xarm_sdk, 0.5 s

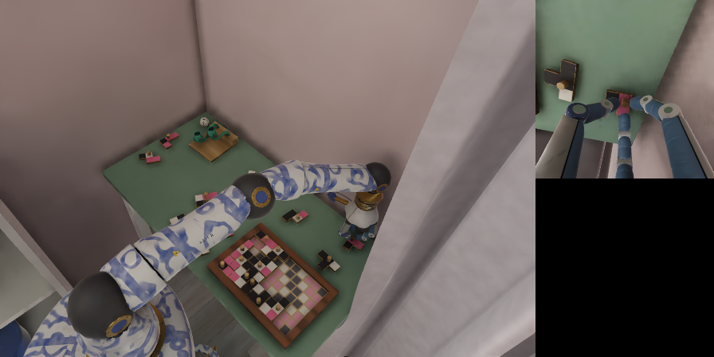R 361 -568 806, 0 1 -100, 43 -90 -1, 18, tips 0 -17 146, 15 8 146, -15 8 146. Base. Camera -230 -248 1784, 64 -7 -77, -7 -100 3
arm.set_servo_cartesian([361.1, -568.3, 805.8, -179.4, -0.3, 25.6])
arm.set_gripper_position(108)
arm.move_thumb(0.0, -16.9, 146.2)
arm.move_index(15.1, 8.3, 146.3)
arm.move_middle(-14.9, 8.3, 146.0)
base.move(0.0, 0.0, 0.0)

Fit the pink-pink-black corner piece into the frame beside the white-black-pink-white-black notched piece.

arm.set_servo_cartesian([360.2, -570.9, 801.1, -179.6, -0.4, 25.7])
arm.set_gripper_position(107)
arm.move_index(14.7, 7.6, 146.3)
arm.move_middle(-14.9, 8.4, 146.0)
base.move(0.2, 0.0, 0.0)
